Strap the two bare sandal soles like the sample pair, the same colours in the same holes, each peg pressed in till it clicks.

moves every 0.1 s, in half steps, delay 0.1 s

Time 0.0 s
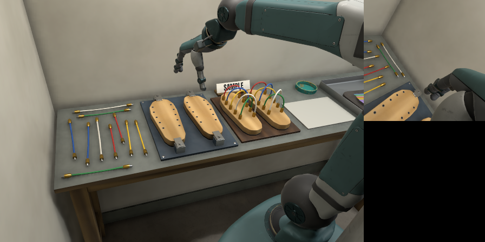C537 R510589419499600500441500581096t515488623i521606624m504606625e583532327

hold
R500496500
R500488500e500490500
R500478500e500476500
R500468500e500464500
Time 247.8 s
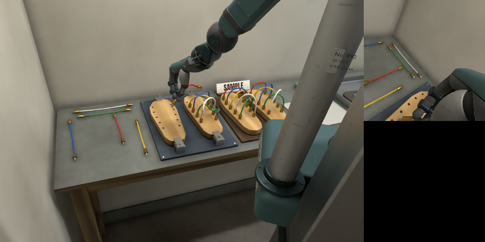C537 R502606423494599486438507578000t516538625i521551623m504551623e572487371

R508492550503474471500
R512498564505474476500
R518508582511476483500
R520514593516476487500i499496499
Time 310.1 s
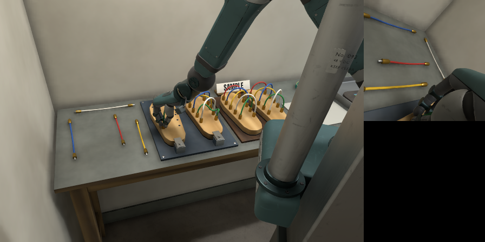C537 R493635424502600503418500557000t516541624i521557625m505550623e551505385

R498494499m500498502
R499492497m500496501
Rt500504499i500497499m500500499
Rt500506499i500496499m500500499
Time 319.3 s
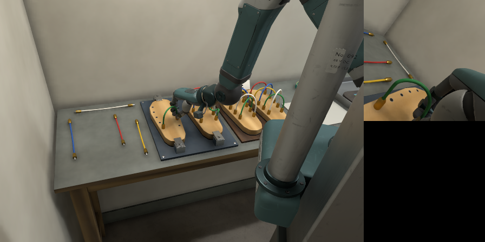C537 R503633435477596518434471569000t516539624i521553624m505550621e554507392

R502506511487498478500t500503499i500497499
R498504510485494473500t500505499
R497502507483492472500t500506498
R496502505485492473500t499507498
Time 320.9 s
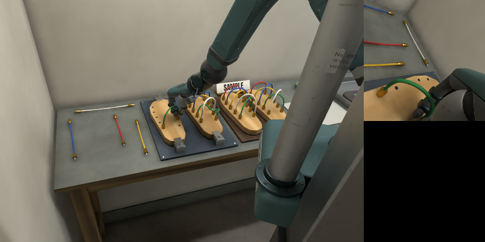C537 R504634437502600503425499567000t515540624i521551624m505550622e557504390

hold
Rt498503500i499497499
R504512500t498504499m501501501
R506518500
R506520500
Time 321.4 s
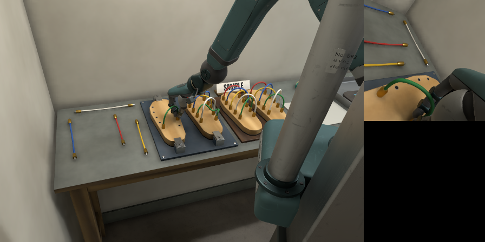C537 R504635437502600503425499567000t515541624i521552625m505550622e557504390

R507522498t498500499
R507524498t497499499
Rt497499499i499497499
Rt497501499
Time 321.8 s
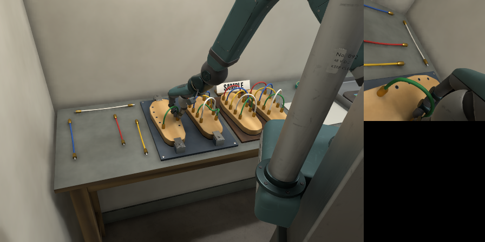C537 R504635437501600503426498567000t515540624i521553625m505550621e556505391

Rt498504498
R506516496t501499501i500502501m499503505
R505510498
R503502499m499503504
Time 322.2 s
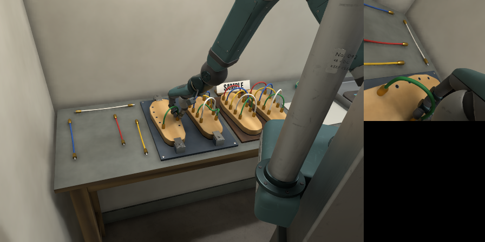C537 R504635437501600503425499567000t514538624i521553625m505548622e556505391

R500500500t501500500m499500503
R500498500m500498502
R500494500t501502500i500499500m500500502
R500494500t501506499i500496499m500501500
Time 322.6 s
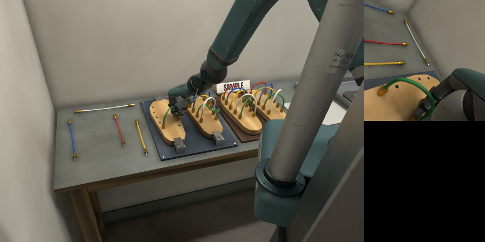C537 R504635437502600502425500567000t515538625i521555626m504548626e557504390

R500494500t501507499m500501499
Ri500496499m500500499
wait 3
Rt500505498i499496499
hold
R500498500
Rm500499500
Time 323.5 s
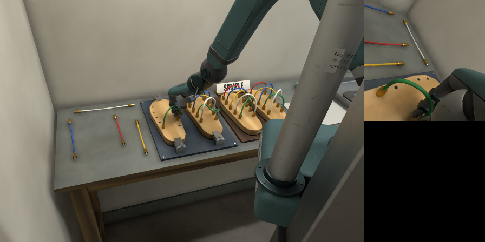C537 R504634437502600502425500567000t515540625i521553626m504549625e557504390

Ri500497499
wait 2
R499498502t500501499i500501499m500504500
R498496506t500494500i500508500m500511501
R506484513500504500500t500489500i500512500m500516501
R516470519500506500500t500489500i500512500m500514500
R520452521500506500500i500507500
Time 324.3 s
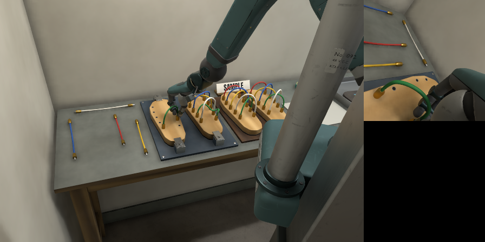C537 R504633438502600502426500567008t515535625i521558625m504558626e558503390

R518440520500506500500
R513436518t500499500
R508442512500502500500
R504464506
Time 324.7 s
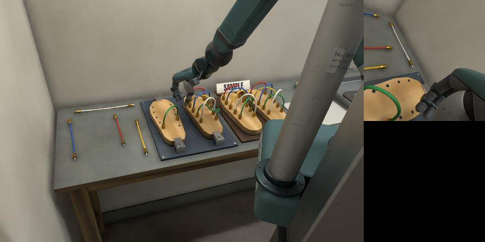C537 R508622442502600502429500570022t515528624i521565625m504565625e565497386

hold
hold
hold
hold
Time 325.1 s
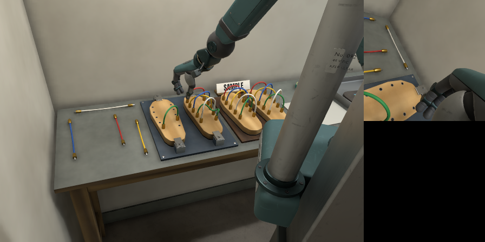C537 R508617443502600502429500570023t515528625i521565625m504566625e567495384

hold
hold
R502502501
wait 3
Rt500499500i500502501m500499500
Rt500491502i499512503m500493496
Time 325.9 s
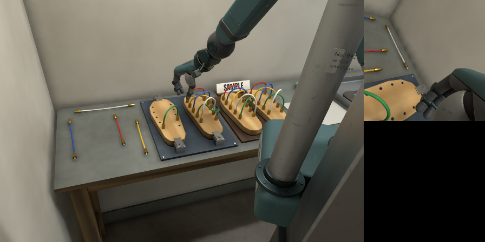C537 R508617443502600502429500571023t515528625i521565625m504566625e567495384

Rt500477502i497526502m501482478
Rt500466499i495534498m502480461
Rt500469497i495528496m501486461
Ri498516496m501495475
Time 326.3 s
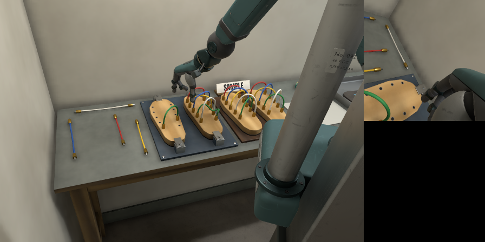C537 R508617443502600502429500571053t515502626i518595627m505545595e567495384

Rt500491498i498506498m501500487
Ri499502499m500500493
hold
R492502503503496499500t500511501i500489501
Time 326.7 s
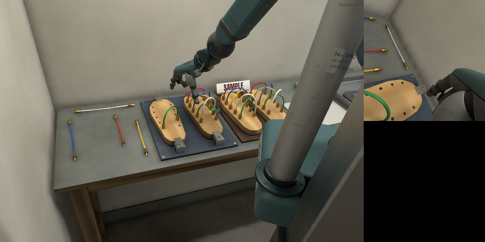C537 R508617443502600502429500571071t515488623i515605624m506544575e567495384

R476506512507490498500i500483498
R464512521510486497500t500513500i500484496
R460514521510484495500t500510496i500485485
R460514521512482496500t500511490i501488485
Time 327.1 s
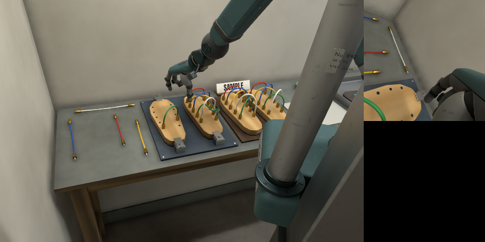C537 R503619446503600507424498565049t515501624i515587621m506543574e564497386

R460512521514482497500t500512483i501490488
R459514523514482497500t501509486i502491496
R459514523512484496500t501511491i501490499
R460514521512484496500t501511497i501488500
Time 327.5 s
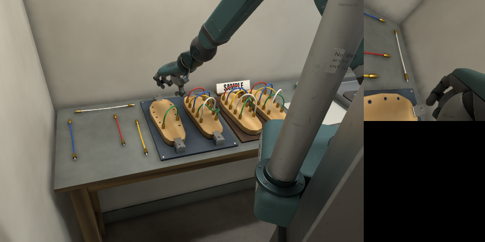C537 R495622451505598517416495554028t516515608i517573608m506543574e559502389

R460512521514484497500t501510499i501488500
R458512520514482497500t501509499i501495500
R457514522514484497500t501506500i501495500
R459514523514484497500t500507500
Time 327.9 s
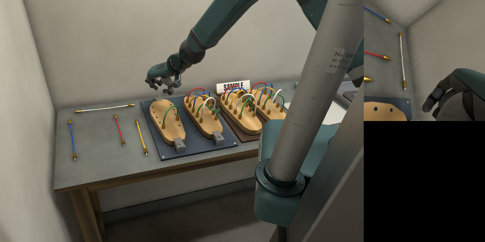C537 R486624456505596527410493543010t517527606i518561608m506543574e554508392

R459514523514484497500t500506500i500499500
R459512523514484497500t500498499i500497499m500501499
R457514522516484498500t500499500i500499500m500501500
R457514522516484498500t500502500
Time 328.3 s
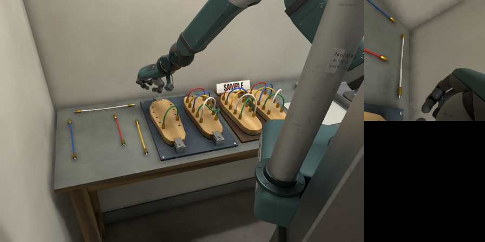C537 R478627462505593537406492532005t517532606i518559608m506543574e549515395

R459514523515484495500t500503500m500500501
R459514523515484495500t500500499
R459514523516486498500t500501498i500497498m500500499
R459514523516486498500t500501500i500499499m501500500
